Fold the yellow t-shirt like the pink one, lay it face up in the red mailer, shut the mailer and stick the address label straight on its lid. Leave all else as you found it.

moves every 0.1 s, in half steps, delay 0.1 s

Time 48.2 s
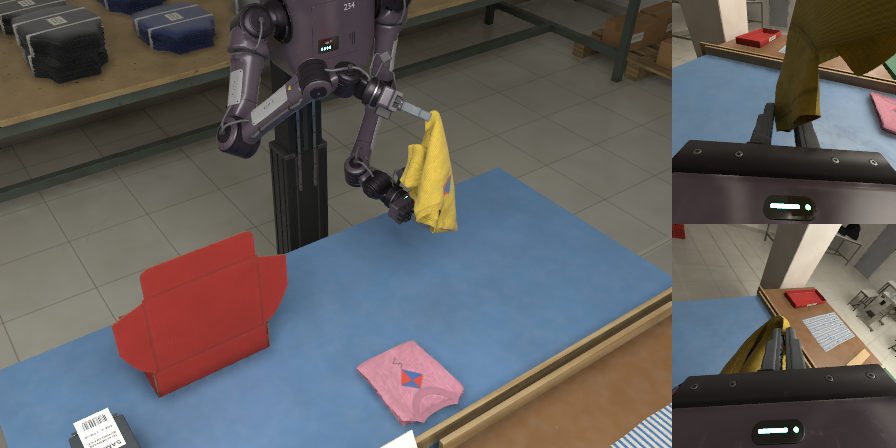C536 R556704634591537481501453411004e439728658 L569796649573521435433500425022e535750759

L500500504500500500490
hold
L501498503500500500497
hold
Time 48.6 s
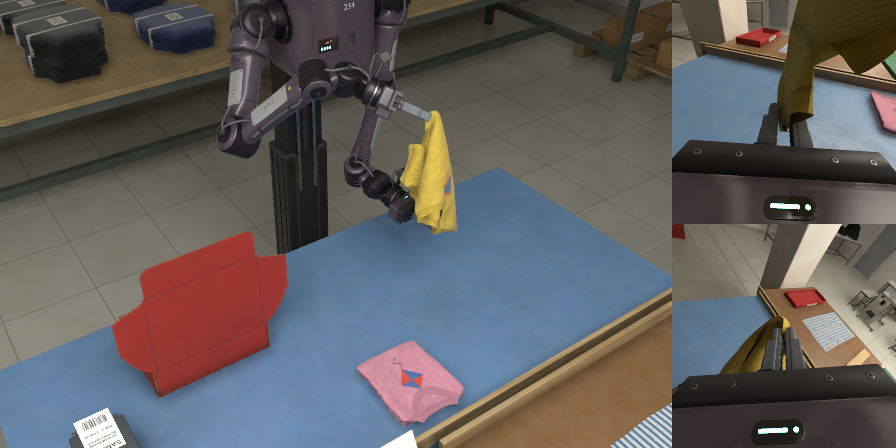C536 R556704634591537481501453411004e439728658 L569796649573521435433500425007e535750759

L501498503500500500503
hold
L501498503500500500495
L501498503500500500495
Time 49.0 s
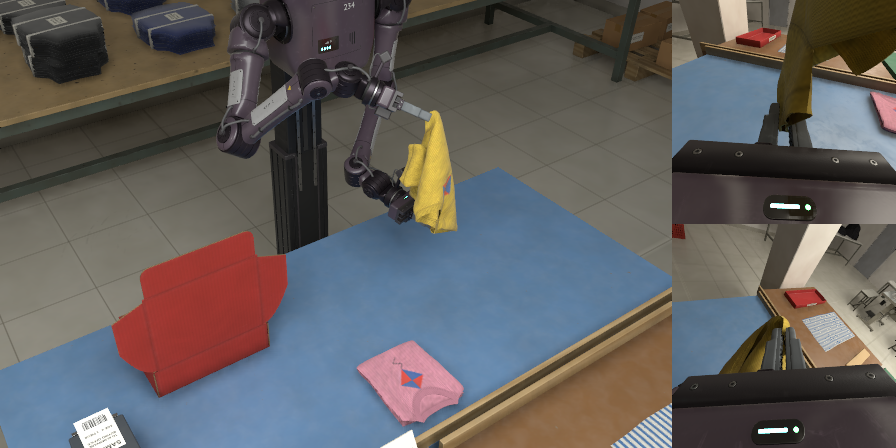C536 R556704634591537481501453411004e439728658 L569796649573521435433500425011e535750759

L501498503500500500495
L501498503500500500495
hold
hold
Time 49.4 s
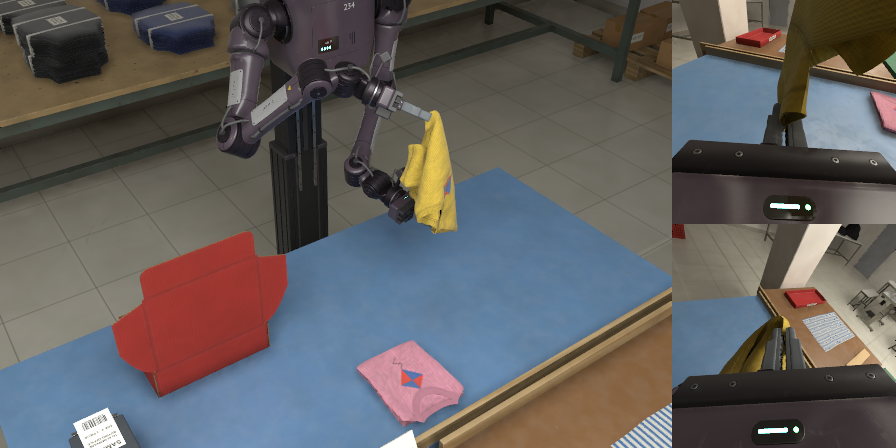C536 R556704634591537481501453411004e439728658 L569796649573521435433500425003e535750759

hold
hold
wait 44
R496498500 L514484511505510492500
R490500496 L528468520513518482500
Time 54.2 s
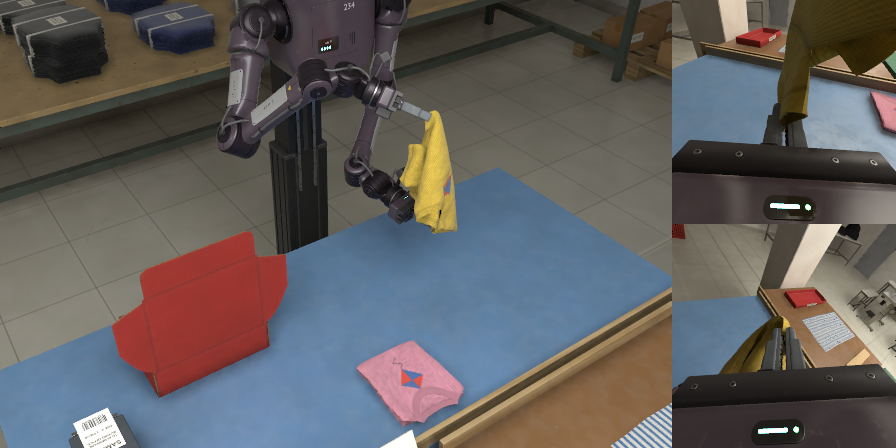C536 R556704634591537481501454411004e439728658 L569795649572521434433501426003e535750759

R489500498 L533464523516520479500
R489500498 L531462522516520479500
R489500495 L529462521516520479500
R487502494 L526462519516520479500
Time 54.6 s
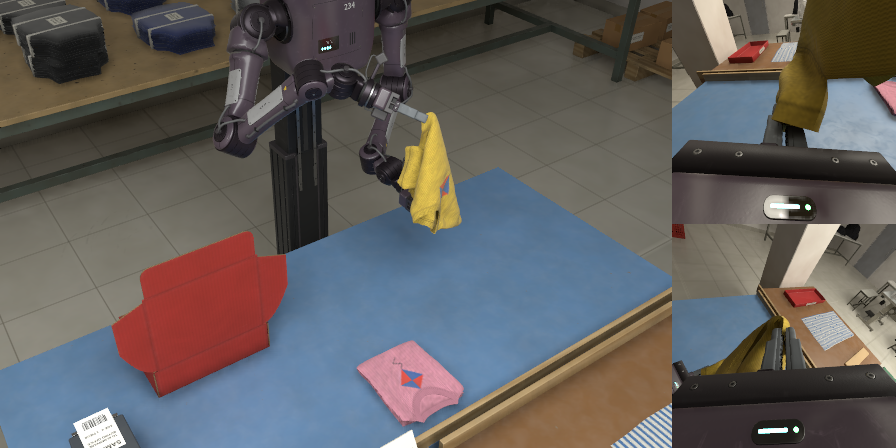C536 R553704632591537481501453412004e436728658 L577788653565519426424521438003e548751771

R487504494 L524460518516520479500
R487502494 L524460515516520479500
R486502496 L521460516515520481500e570476532
R486504496 L518458513515520481500
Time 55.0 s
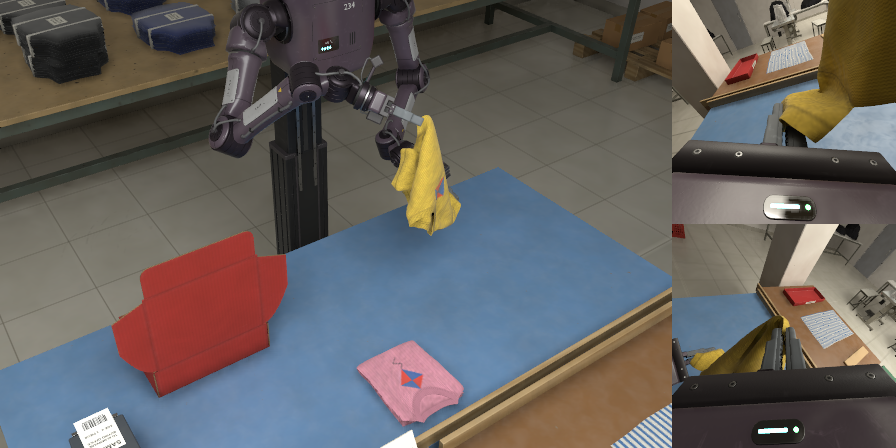C536 R551705630591537481501453411004e434728659 L582779657556519419420540454003e562748781

R487504494 L516456512516520479500
R487504494 L512456510514520478500
R485504493 L511454509512522477500
R484506495 L510452506509522475500
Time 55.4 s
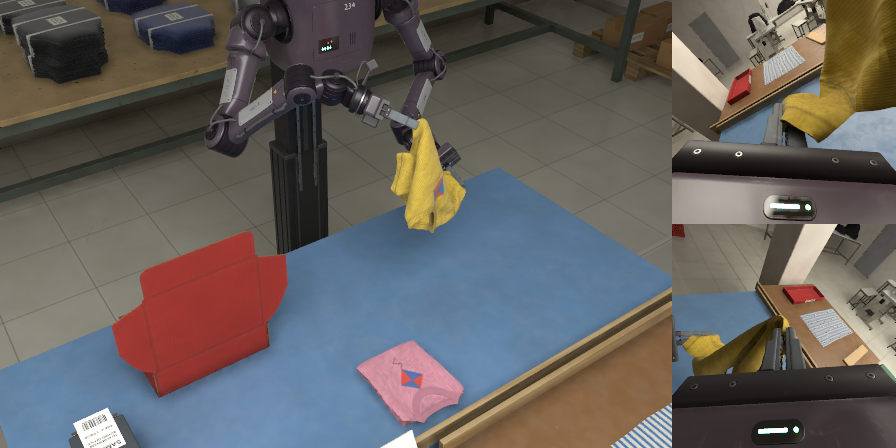C536 R548707628591537481501453412004e431728660 L585770659546520413423557473003e576741788

R484508495 L510450506508522472500
R484508495 L507448507508522472500
R483510496 L507446504508522472500
R483512496 L507444504507522474500
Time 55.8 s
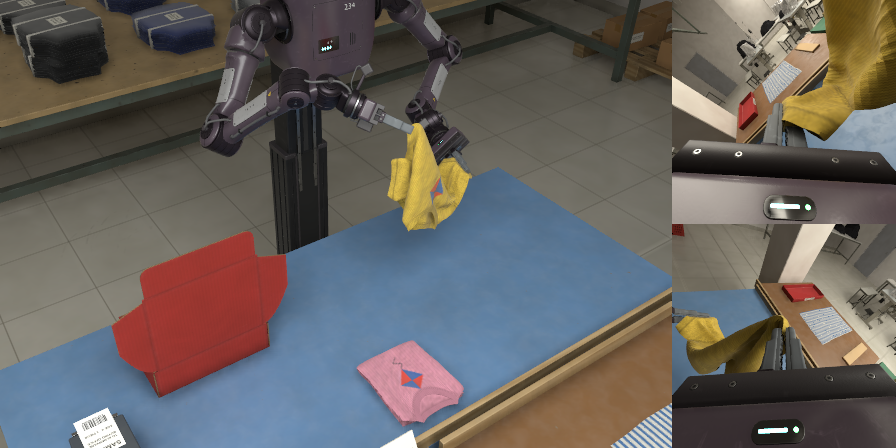C536 R545709627591537481501453411004e427728661 L587759660534518408433574490003e588732793

R483514496 L507444504507522474500
R483512496 L505444503508522472500
R482512498 L505446503508522472500
R481514497 L503446502510522473500
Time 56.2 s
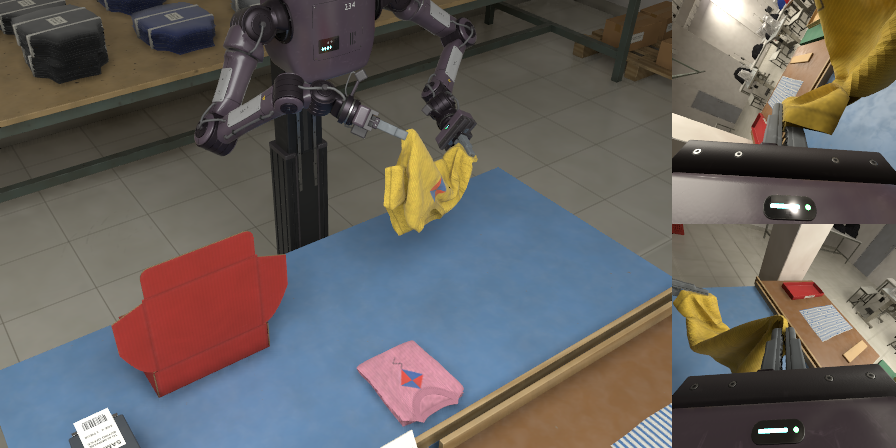C536 R541712625591537481501453411004e423729664 L589747660522518404450586505003e598720797

R482514495 L502446501510522473500
R483512496 L502448501507522474500
R483512496 L500450500507522474500
R483510496 L498452499508522472500
